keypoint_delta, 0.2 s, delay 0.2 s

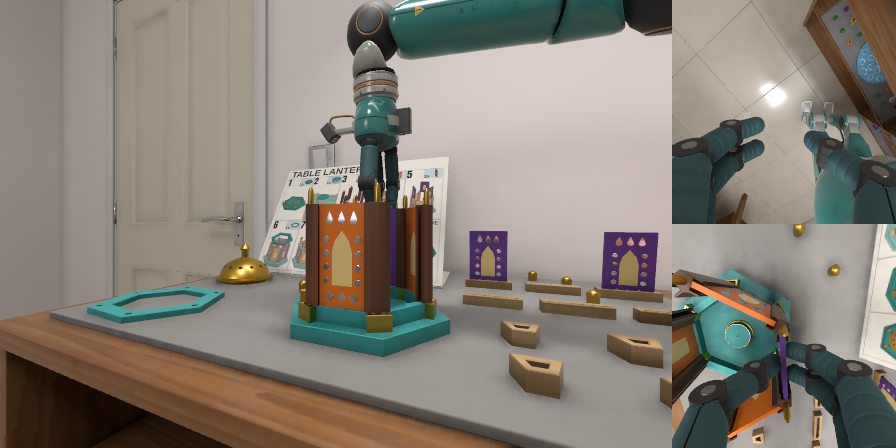R 59 -17 407, 3 100 8, 41 -9 91, 2, tips 0 -10 145, 12 8 146, -12 8 146. L -389 -111 -17, 0 100 0, 91 0 42, 35, tips 0 27 145, 12 -25 146, -12 -25 146. Base. Head -25 0. Camera 124, 0 0 100, 100 0 0

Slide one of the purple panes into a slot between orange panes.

R500500500491502480509498521t500489501i500512500m500512500 L500500500504500502496500499t500501500i500499500m500499500 B500500500
